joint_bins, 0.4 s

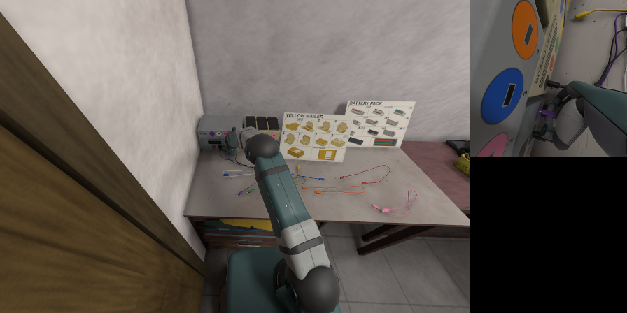R joints -21 60 71 25 137, 744 272 30, 54 64 -54, -6 -61 -79, 0, tips 14 36 106, 18 56 109, 7 45 63. Torso joints 625. Base. Camera 18 177 756, 68 3 -74, 4 -100 0

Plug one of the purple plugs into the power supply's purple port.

129 134 117 134 129 0 128 128 128 128 128 128 128 128 128 128 128 128 128
